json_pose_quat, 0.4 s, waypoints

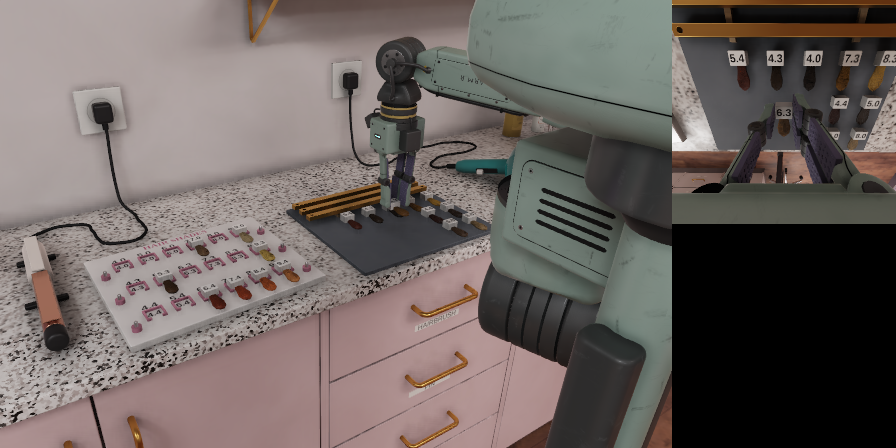R 691 -208 70, 0 1 -100, -6 -100 -1, 21. Base. Camera 0 416 476, 73 -52 -45, -58 -82 1
{"arm": {"position": [0.691, -0.208, 0.070], "rotation": [0.003, -1.000, 0.030, 0.001], "gripper": 0.021}, "base": [0.000, 0.000, 0.000]}

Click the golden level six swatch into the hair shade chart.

{"arm": {"position": [0.709, -0.064, 0.072], "rotation": [0.000, -1.000, 0.020, 0.001], "gripper": 0.012}}
